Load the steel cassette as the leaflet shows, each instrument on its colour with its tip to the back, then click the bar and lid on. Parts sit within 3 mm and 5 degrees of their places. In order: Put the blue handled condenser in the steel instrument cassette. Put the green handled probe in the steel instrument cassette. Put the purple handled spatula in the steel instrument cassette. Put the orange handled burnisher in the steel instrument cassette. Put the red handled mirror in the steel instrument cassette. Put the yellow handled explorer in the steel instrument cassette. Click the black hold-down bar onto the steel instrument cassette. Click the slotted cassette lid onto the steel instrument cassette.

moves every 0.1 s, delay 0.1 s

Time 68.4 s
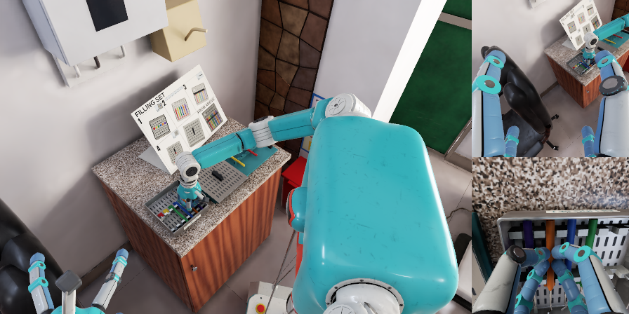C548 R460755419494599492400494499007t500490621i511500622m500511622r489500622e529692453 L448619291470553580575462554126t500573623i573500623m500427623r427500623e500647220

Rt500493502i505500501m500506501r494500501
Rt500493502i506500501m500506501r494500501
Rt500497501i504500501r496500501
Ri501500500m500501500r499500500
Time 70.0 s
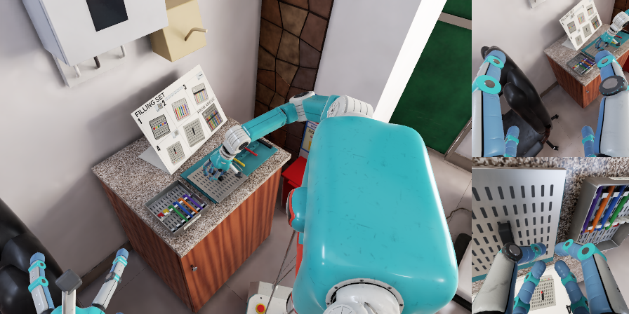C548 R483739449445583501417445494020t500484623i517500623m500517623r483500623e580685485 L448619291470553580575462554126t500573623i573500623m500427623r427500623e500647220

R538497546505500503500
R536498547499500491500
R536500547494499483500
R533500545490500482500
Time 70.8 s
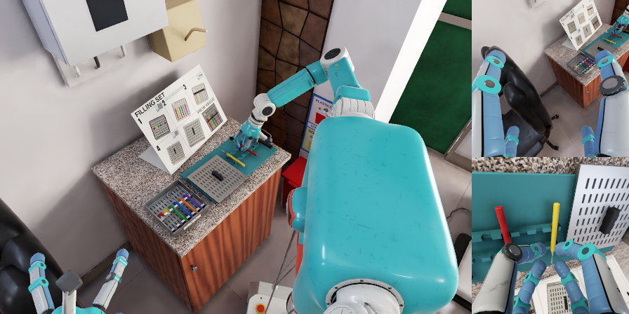C548 R513740486468594487406467499020t500484623i517500623m500517623r483500623e593651495 L448619290470553580575462554126t500573623i573500623m500427623r427500623e499647220

R519509524491500494500e505512498
R511509512496500497500e501510499
R505505505e501505499
Re499501500
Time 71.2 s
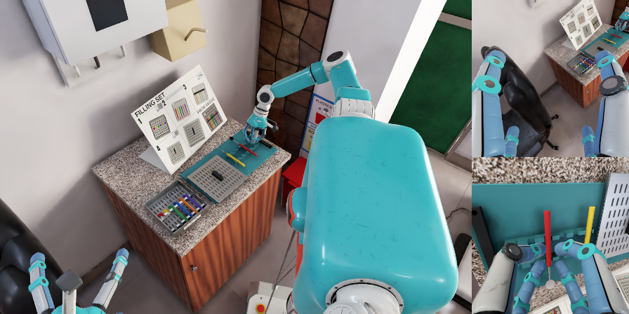C548 R521744496476594476403475502020t500484623i517500623m500517623r483500623e594655494 L448619291470553580575462554126t500573623i573500623m500427623r427500623e500647220

hold
hold
R498507497
R496516495
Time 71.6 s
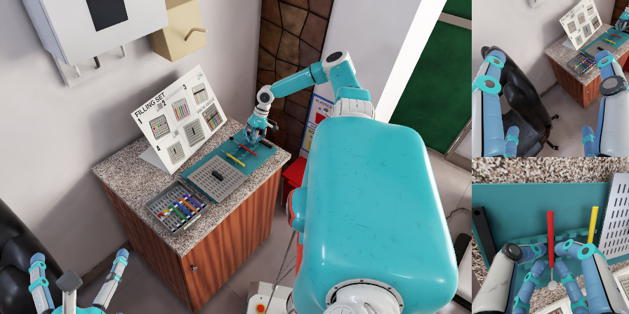C548 R521744496476594476403475502020t500484623i517500623m500517623r483500623e593656494 L448619291470553580575462554126t500573623i573500623m500427623r427500623e500647220

R495519494
R495516495500499501500
R497514495
R498510496
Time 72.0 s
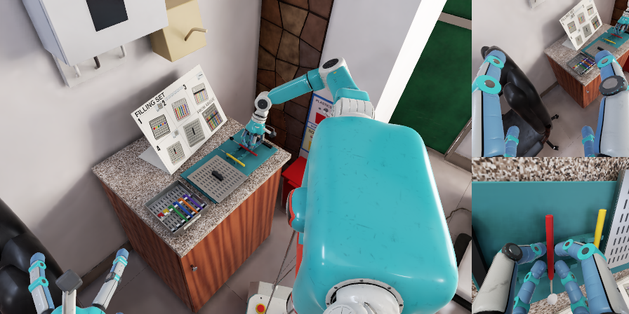C548 R518752493475594476403475501020t500484623i517500623m500517623r483500623e591663493 L448619291470553580575462554126t500573623i573500623m500427623r427500623e500647220

R499505498
hold
hold
R500499500
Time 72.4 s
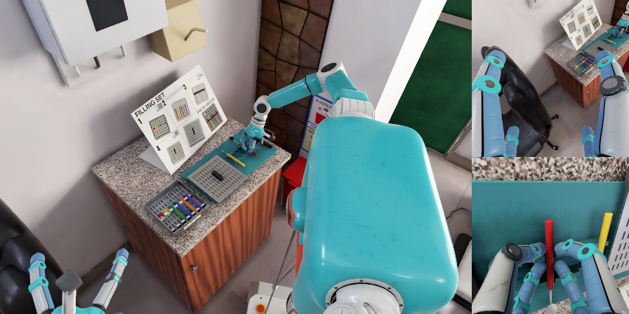C548 R518755493475594476403475501020t500484623i517500623m500517623r483500623e591665493 L448619291470553580575462554126t500573623i573500623m500427623r427500623e500647220

hold
hold
Rt500504500i497500500m500496500r504500500
Rt500505500i496500500m500495500
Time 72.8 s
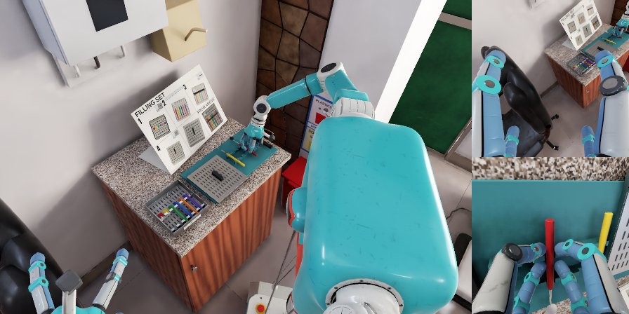C548 R518755493475594476403475501020t500484623i516500623m500517623r483500623e591665493 L448619291470553580575462554126t500573623i573500623m500427623r427500623e500647220

R501499500t500505500m500495500r505500500
Rt500500499m500499500r505500500
Rt500505497i495500497m500494497r505500497
Rt500512494i486500493m500485492r514500492
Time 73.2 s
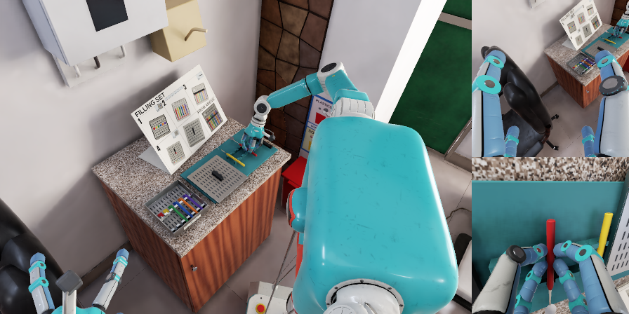C548 R518755493475594476403475501015t500486624i514500623m500514624r486500624e591665493 L448619291470553580575462554126t500573623i573500623m500427623r427500623e500647220

Rt500516491i480500488m500478487r520500487
Rt500513493i486500492m500484490r516500490
Rm500486492
Rt500513493i484500491m500484490r518500489
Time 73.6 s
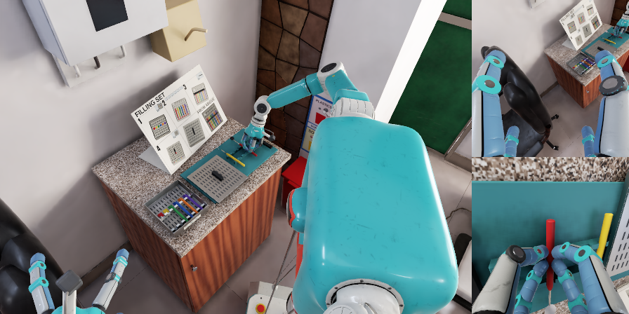C548 R518755493475594476403475501010t500488623i512500622m500511622r488500622e591665493 L448619291470553580575462554126t500573623i573500623m500427623r427500623e500647220

Rt500515491i482500489m500482488r520500487
Rt500516490i480500487m500480486r522500485
Rm500480487r522500486
hold
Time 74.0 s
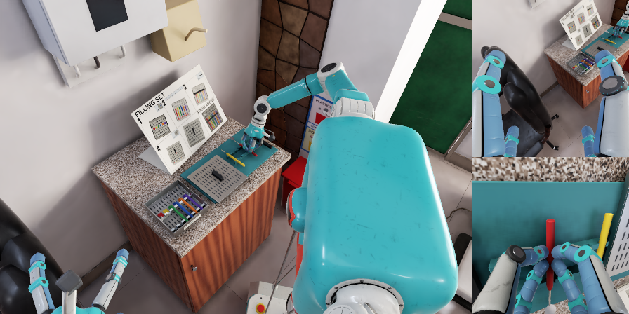C548 R518755493475594476403475501009t500488623i511500622m500511622r488500622e591665493 L448619291470553580575462554126t500573623i573500623m500427623r427500623e500647220

hold
R501493502
R502487502
R499479498
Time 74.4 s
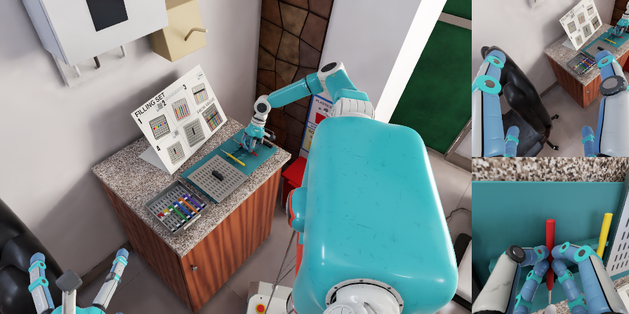C548 R518753493475594476403475501009t500488622i511500622m500511622r488500622e591663493 L448619291470553579575462554126t500573623i573500623m500427623r427500623e499647220

R494474491502500501500
R483475477505500505500
R475482465508500509500t500510495i487499492m500486492r515499491
R469488458509500515500t500509496i487499492r515499491
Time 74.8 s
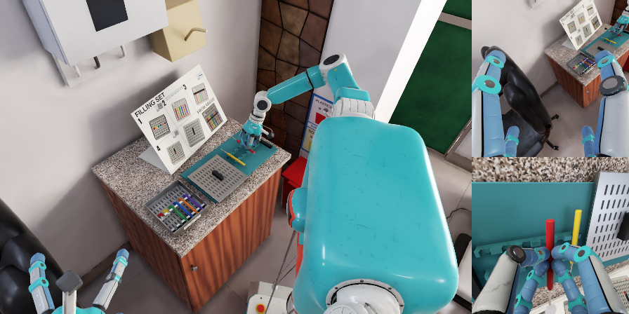C548 R512744485469593483405468499007t500490621i511500622m500511622r489500622e591657494 L448619291470553580575462554126t500573623i573500623m500427623r427500623e500647220

R467492454509500519500t500508496i487499492r515499491
R467494452508499522500i486499492r515499491
R466496454506499523500
R465497455504499523500t500509495i485499491m500485491r516499490
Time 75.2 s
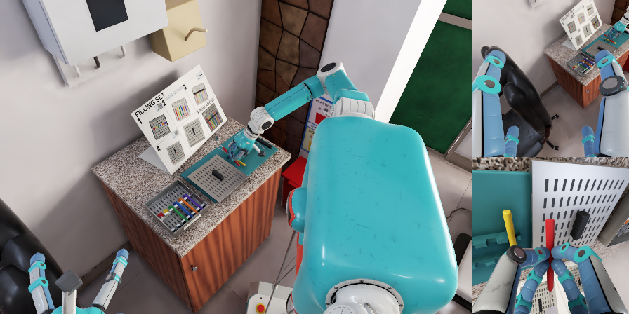C548 R496741465442581492419442493007t500490622i511500622m500511622r489500622e591670491 L448619291470553580575462554126t500573623i573500623m500427623r427500623e500647220

R465498455501498522500i485499491r516499490
R465500456497498516500i485499491
R465500457494498508500t500508496i486499492m500486492r515499492
R464501457491498496500
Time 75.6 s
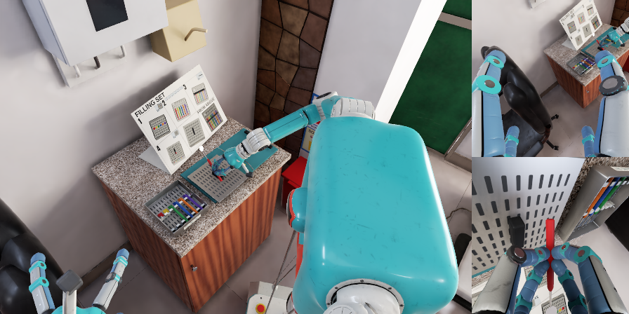C548 R480741446425565488435424494007t500490622i511500622m500511622r489500622e586692481 L448619291470553580575462554126t500573623i573500623m500427623r427500623e500647220

R463501456490498487500
R463501456490498482500t500509495i485500490m500485491r516500490
R463502456492498479500t500511494i482500488m500482489r518500488
R463503456494499478500t500512493i480500487m500480487r520500487
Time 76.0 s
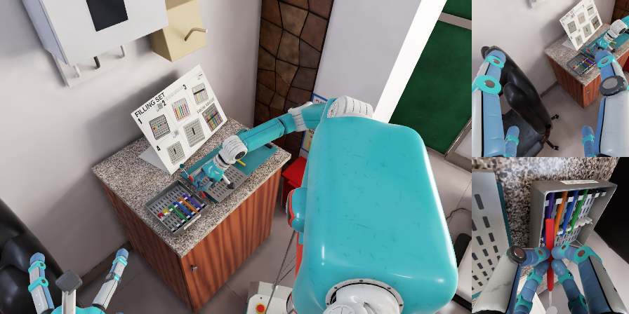C548 R464743427443579476419442502007t500490622i511500622m500511622r489500622e559695474 L448619291470553579575462554126t500573623i573500623m500427623r427500623e500647220

R464504456496500478500t500513493i479500486r521500486
R466506458498500481500m500479486
R469507462500500484500
R477508472501500490500
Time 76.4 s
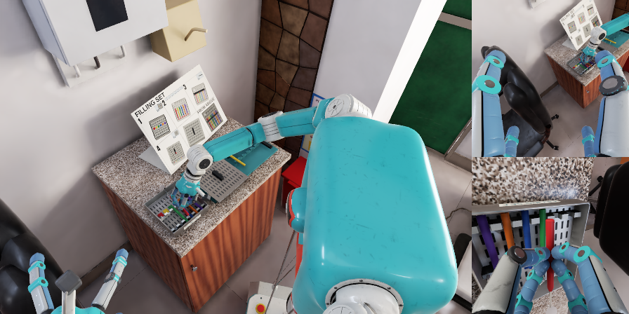C548 R450746409468591473405468503007t500490622i511500622m500511622r489500622e532693457 L448619291470553579575462554126t500573623i573500623m500427623r427500623e500647220

R485508482500500495500
R494505492t500510494i482500488m500482489r518500488
Rt500507496i485500491m500486492r514500491
hold
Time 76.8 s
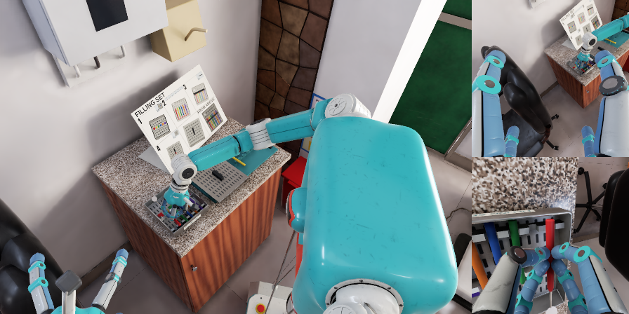C548 R446749404472592472404472503007t500490622i511500622m500511622r489500622e526692450 L448619291470553579575462554126t500573623i573500623m500427623r427500623e500647220

Rr515500491
R500500500
R498505499
R496510497499499499500
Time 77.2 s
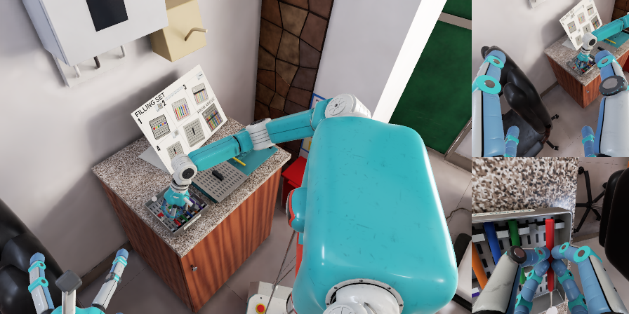C548 R445750404472592473404472504008t500490622i511500622m500511622r489500622e526692449 L448619291470553580575462554126t500573623i573500623m500427623r427500623e500647220

R496510496
R497508497
R498508498499500499500
R498507498
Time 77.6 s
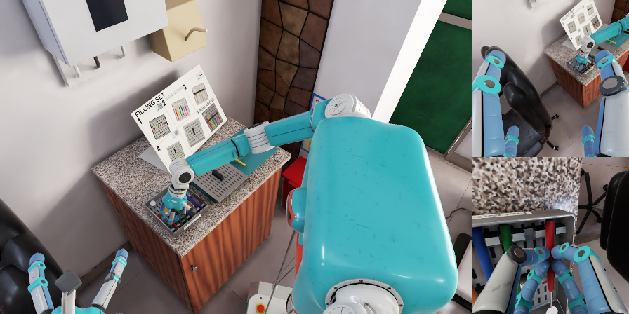C548 R444754403474592471404474503008t500490622i511500622m500511622r489500622e524693445 L448619291470553580575462554126t500573623i573500623m500427623r427500623e500647220

R499504498t500508496i484500490m500484491r516500490
Rt500507496i485500490m500485491r515500491
Rt500508496i484500490m500484491r516500490
Rt500507497i485500491m500485492r515500491
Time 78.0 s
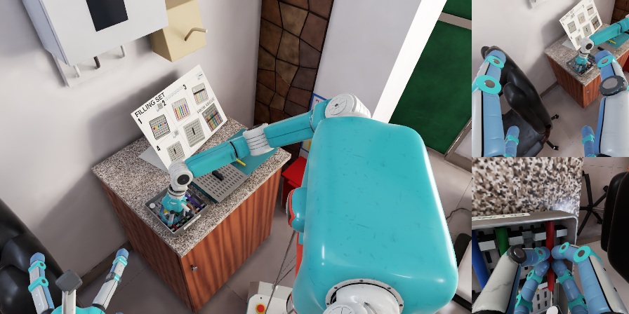C548 R443756402474592470403474503008t500490622i511500622m500511622r489500622e524693444 L448619291470553580575462554126t500573623i573500623m500427623r427500623e500647220

Rt500505497i488500493m500489494r512500493
Rt500502499i496500498m500496498r504500498
Rt500499500i501500500m500501500r499500500
Rt500498500i502500500m500502500r498500500
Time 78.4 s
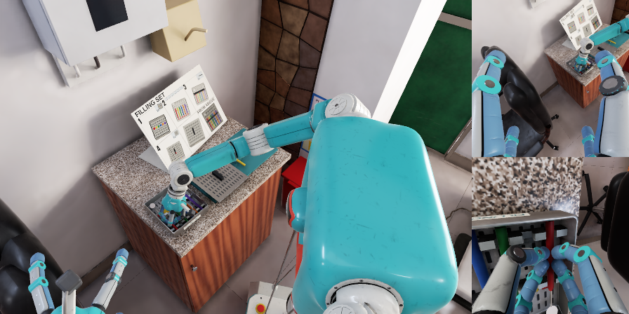C548 R443756402474592471403474503009t500489622i512500622m500511622r488500622e524693444 L448619291470553580575462554126t500573623i573500623m500427623r427500623e500647220

Rt500497500i503500500m500503500r498500500
Rt500498500r498500500
hold
hold
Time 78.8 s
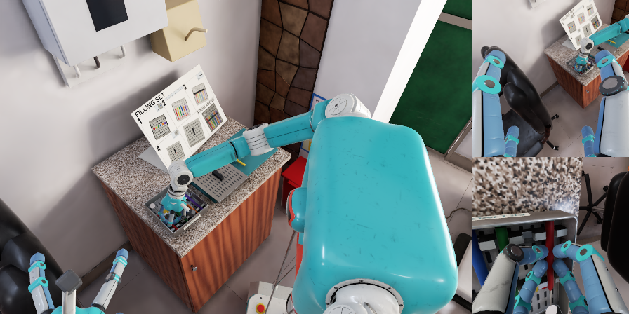C548 R443756402474592471403474503014t500487622i514500622m500514622r486500622e524693444 L448619291470553580575462554126t500573623i573500623m500427623r427500623e500647220

Rr499500500
hold
R501498500
R502494502
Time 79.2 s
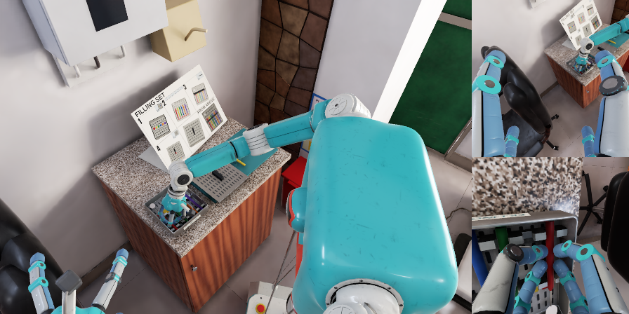C548 R443756402474592470403474503014t500487622i514500622m500514622r485500622e524693444 L448619291470553580575462554126t500573623i573500623m500427623r427500623e500647220

R505488505r501500500
R511480512500499501500t500499500r501500500
R517475520500500504500t500498500i501500500m500501500r499500500
R526475532502500511500t500498501i501500501r499500501
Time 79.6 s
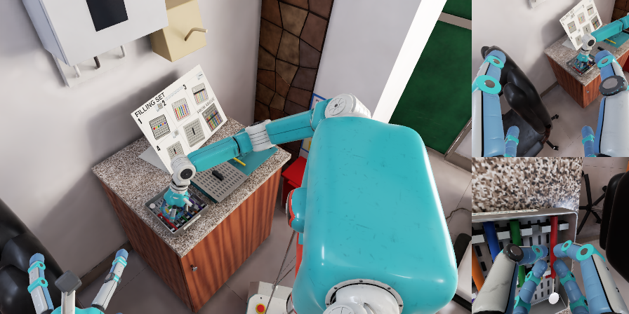C548 R447748407472591471404472503015t500486622i515500622m500514622r486500622e528693453 L448619291470553580575462554126t500573623i573500623m500427623r427500623e499647220

R534479541503500519500t500498501i502500501m500502501r498500501
R539483545506501523500
R540487545509502524500
R540490544512503523500
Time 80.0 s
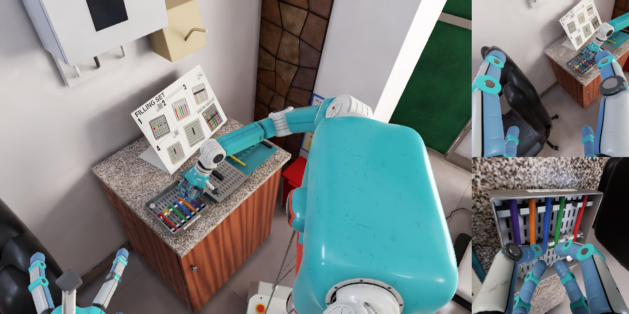C548 R462741426445581480417444500019t500484623i516500623m500516623r484500623e555695473 L448619291470553580575462554126t500573623i573500623m500427623r427500623e499647220

R539492544514504519500
R538493545514505507500
R537494546512506494500
R533496544509506482500
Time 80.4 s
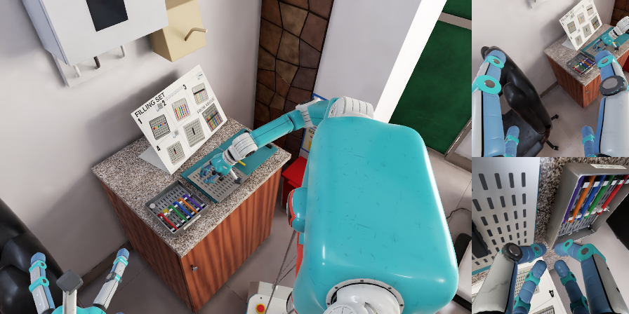C548 R479738446435576499424435493019t500484623i516500623m500516623r484500623e576690482 L448619291470553580575462554126t500573623i573500623m500427623r427500623e499647220

R531498542505505474500
R531499542501504470500
R532500543498503470500
R532502543496502472500
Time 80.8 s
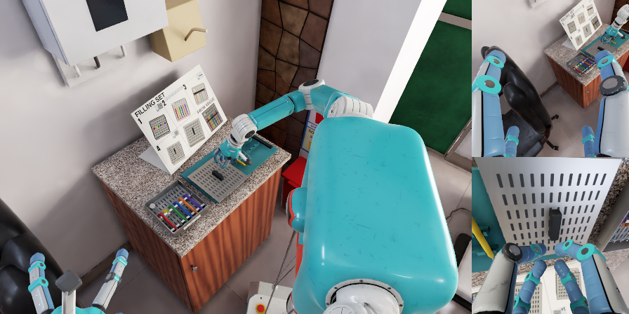C548 R493739464471595505404471496019t500484623i516500623m500516623r484500623e575675490 L448619291470553580575462554126t500573623i573500623m500427623r427500623e500647220

R530505540494501476500
R523508531494501484500
R516510520497500493500
R508507509499500498500
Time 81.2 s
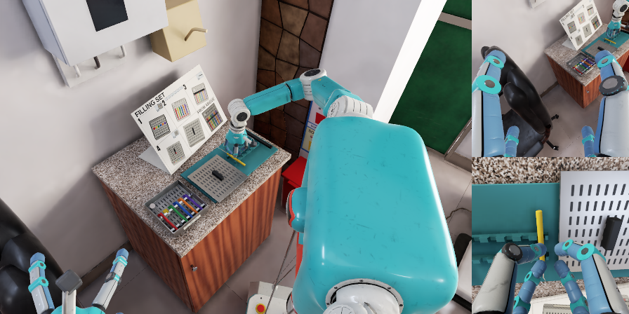C548 R504743477495600498400495498019t500484623i516500623m500516623r484500623e576670492 L448619291470553580575462554126t500573623i573500623m500427623r427500623e500647220

R503502502
hold
hold
hold
R501507500
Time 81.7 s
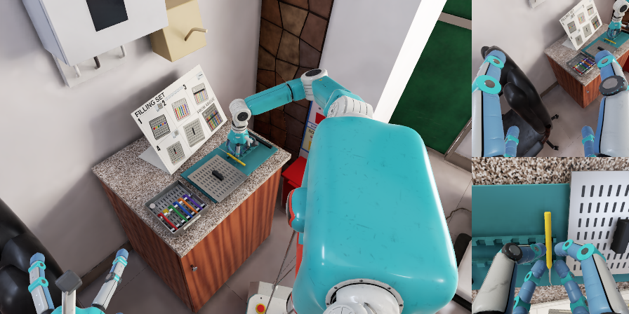C548 R504744478495600498400495499019t500484623i516500623m500516623r484500623e576670492 L448619291470553580575462554126t500573623i573500623m500427623r427500623e500647220

R501516501
R501519501
R501517500
R501515499
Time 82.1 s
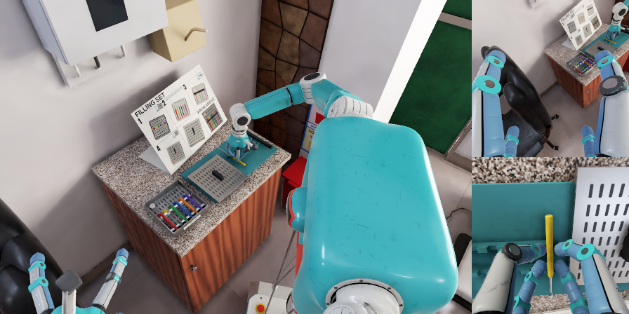C548 R504751478495600497400495499019t500484623i516500623m500516623r484500623e575674490 L448619291470553580575462554126t500573623i573500623m500427623r427500623e500647220

R500512500
R500506500
hold
hold
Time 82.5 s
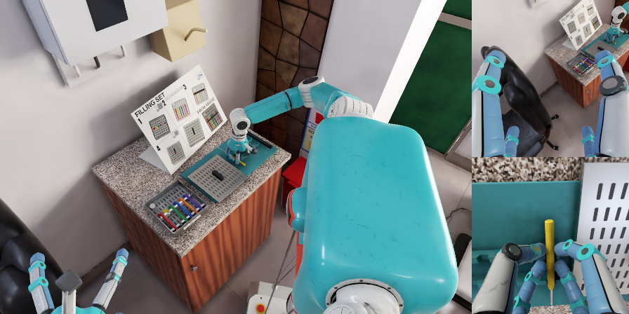C548 R504755478495600497400495499019t500484623i516500623m500516623r484500623e575676489 L448619291470553580575462554126t500573623i573500623m500427623r427500623e500647220

Rt500504500i496500500m500495500r504500500
Rt500505500i495500500r505500500
Ri495500500m500494500r505500500
Rt500501499i498500499m500497498r502500499
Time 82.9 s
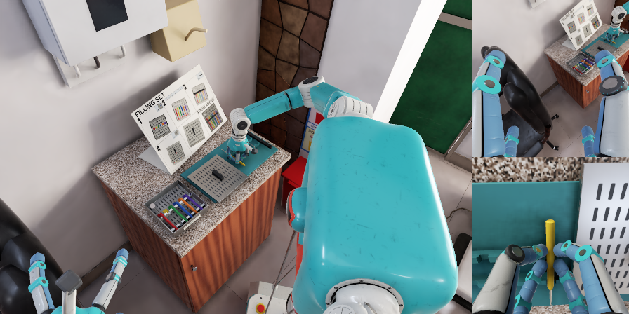C548 R504754478495600498400495499014t500487624i514500624m500514624r486500624e575676489 L448619291470553580575462554126t500573623i573500623m500427623r427500623e500647220

Rt500507496i490500494m500488493r511500494
Rt500513492i481500488m500480487r519500488
Rt500517490i477500485m500476485r524500484
Rt500514492i480500488m500479487r521500487
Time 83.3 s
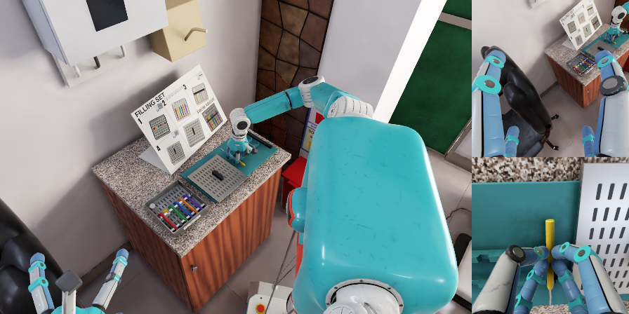C548 R504754478495600498400495499008t500490621i511500622m500511622r488500622e575676489 L448619291470553580575462554126t500573623i573500623m500427623r427500623e500647220

Rt500513492i479500486m500478485r522500485
Rr522500486
hold
R501499500
R501494500
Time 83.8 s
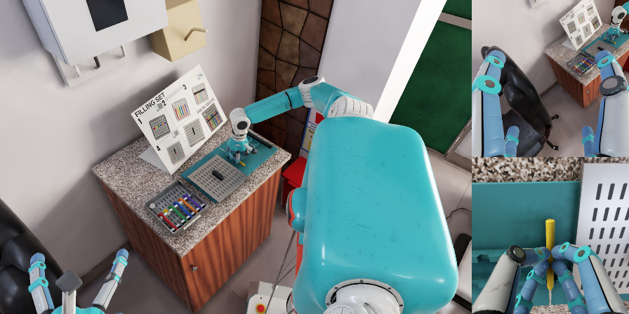C548 R504754478495600497400495499008t500490621i511500622m500511622r489500622e575676489 L448619291470553580575462554126t500573623i573500623m500427623r427500623e500647220

R500487499
R496478493501500501500
R489472485502500503500
R480475472506500510500
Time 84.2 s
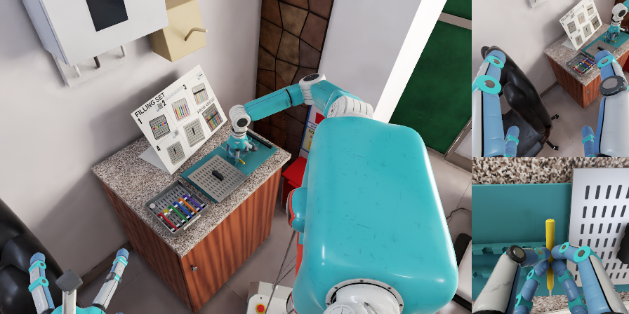C548 R502747475493600499400493498008t500490621i511500622m500511622r489500622e574673490 L448619291470553580575462554126t500573623i573500623m500427623r427500623e500647220

R472480462509500518500
R469487455509500524500
R468491454508500527500
R468495454505499528500
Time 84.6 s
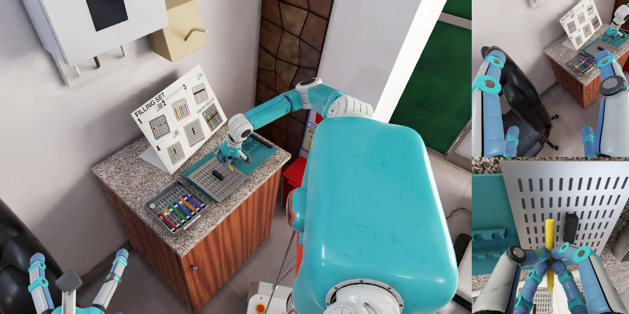C548 R489741458462592512407462496007t500490621i511500622m500511622r489500622e571681487 L448619291470553580575462554126t500573623i573500623m500427623r427500623e500647220

R467497455502498526500
R467498455498498517500e483530476
R466499455494499506500e468521476
R463500456492499491500
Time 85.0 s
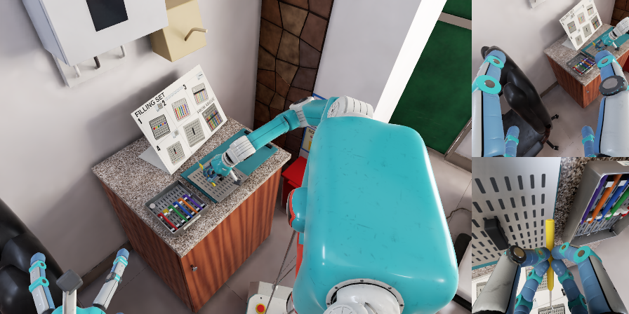C548 R473740438440580509420440496007t500490621i511500622m500511622r489500622e563694477 L448619291470553580575462554126t500573623i573500623m500427623r427500623e500647220

R463503456491499479500
R463503456492499474500
R465504457495500473500
R468505461497500476500
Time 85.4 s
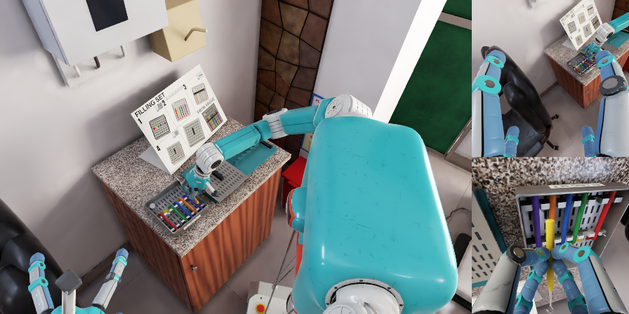C548 R458742420471596499404471500007t500490621i511500622m500511622r489500622e534693460 L448619291470553579575462554126t500573623i573500623m500427623r427500623e500647220

R472507465499500479500
R479509473500500485500
R485510481501500492500
R492509490501500496500
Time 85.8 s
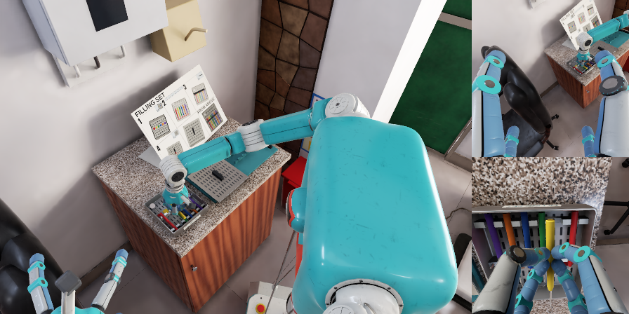C548 R448747407494600497400494500007t500490621i511500622m500511622r489500622e517687439 L448619290470553579575462554126t500573623i573500623m500427623r427500623e500647220

R497504496
hold
hold
hold
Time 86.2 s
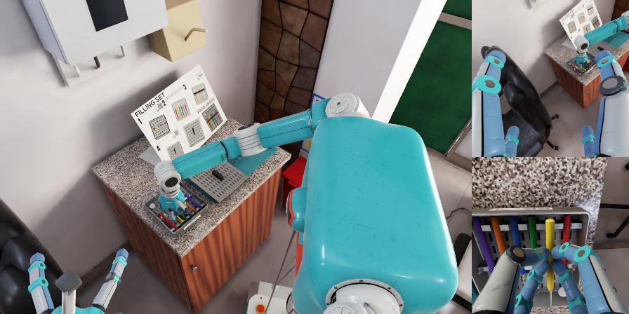C548 R447748406496600498400496500007t500490621i511500622m500511622r489500622e516686437 L448619291470553580575462554126t500573623i573500623m500427623r427500623e500647220

R500498500 L501500500
Re500503503 L501504500e503503498
Re499508505 L501509500e504506496
R501498500e499511507 L501513500e504510497
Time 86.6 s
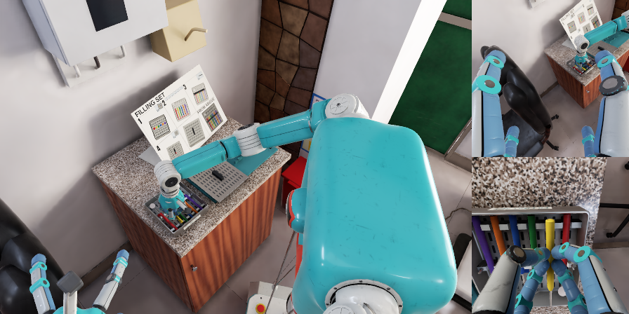C548 R447748406496600498400496500007t500490621i511500622m500511622r489500622e515688438 L448621291470553579575462554126t500573623i573500623m500427623r427500623e501648219

Re499511506 L501513500e503512497
Re499512505 L501514499e503513498
R501499500e499511504 L501512499e502511498
Re499508503 L501508500
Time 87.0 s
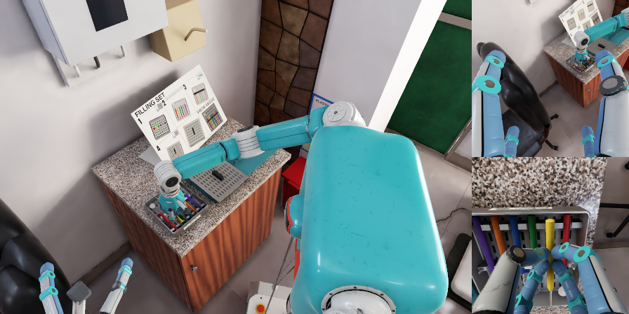C548 R447748406496600498400496500007t500490621i511500622m500511622r489500622e515693440 L448628291470553580575462554126t500573623i573500623m500427623r427500623e502653218

L502503500
L502500500
hold
hold
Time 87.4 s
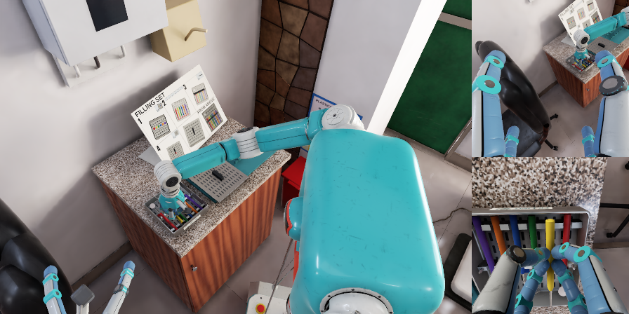C548 R447748406496600498400496500007t500490621i511500622m500511622r489500622e514693440 L448629291470553580575462554126t500573623i573500623m500427623r427500623e502654218

R499504498503500497500
R497508497505500494500
R497508497506500492500
R499508499507500492500
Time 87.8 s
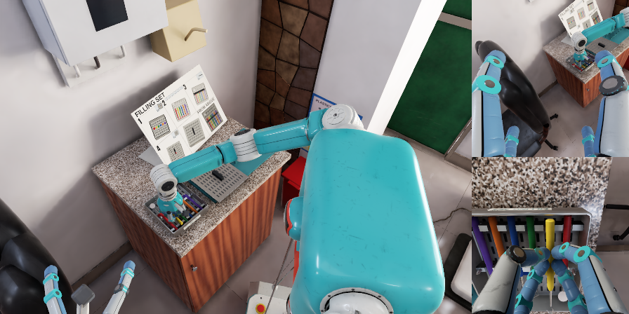C548 R446751405503600504400503500007t500490621i511500622m500511622r489500622e511691433 L448629291470553580575462554126t500573623i573500623m500427623r427500623e502654218

R500507499506500494500
R501505499505500495500
R501504500504500496500
R501504501503500497500
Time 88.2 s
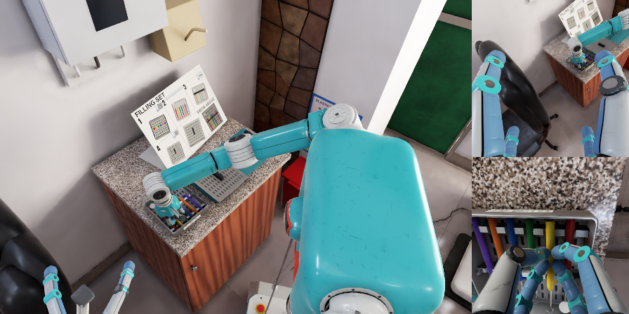C548 R447754405512599511401512501007t500490621i511500622m500511622r489500622e507687423 L448629291470553580575462554126t500573623i573500623m500427623r427500623e502654218

R501502501
hold
R501499500500500500500
hold
